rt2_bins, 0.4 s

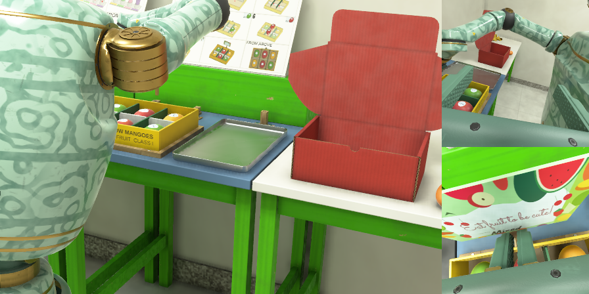R 679 -47 924, 69 -8 -72, -12 -99 0, 7. L 346 196 1117, 2 -100 -7, -100 -1 0, 110. Base. Camera -939 -695 1334, 91 25 -34, 28 -96 4

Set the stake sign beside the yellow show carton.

0 127 131 124 128 128 128 255 128 128 128 128 128 128 0 128 128 128
